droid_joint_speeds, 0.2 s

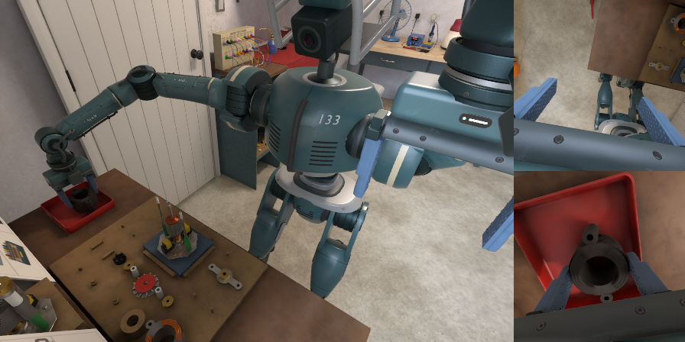R joints 102 72 -123 67 -78 72 -97, 439 -579 47, -1 0 -100, -100 1 1, 72. L joints 156 43 -123 89 -45 108 -140, 381 258 448, 0 0 -100, 0 -100 0, 110. Torso joints 378. Base. Camera 635 229 640, -65 -45 -61, -58 82 1

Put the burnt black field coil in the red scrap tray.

[-0.04, -0.02, 0.00, -0.04, 0.03, -0.03, -0.03, 0.22, -0.01, -0.01, 0.00, -0.01, 0.00, 0.00, 0.00, 0.00, 0.000, 0.000, 0.000, 0.00]
